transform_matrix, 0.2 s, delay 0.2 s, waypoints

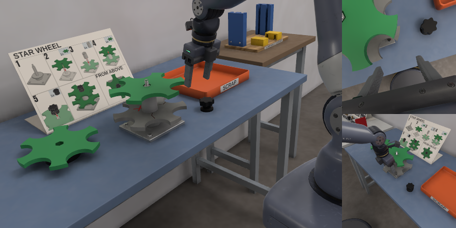R 538 17 171, 25 3 -97, 11 -99 0, 72. Base. Camera -202 621 519, 75 -50 -43, -59 -80 -9
matrix: 0.963 0.106 0.246 0.538 0.103 -0.994 0.026 0.017 0.247 0.000 -0.969 0.171; gripper: 0.072
base: 0.000 0.000 0.000

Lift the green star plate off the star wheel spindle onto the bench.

matrix: 0.945 0.124 0.303 0.558 0.117 -0.992 0.042 0.095 0.306 -0.005 -0.952 0.188
base: 0.000 -0.001 0.000
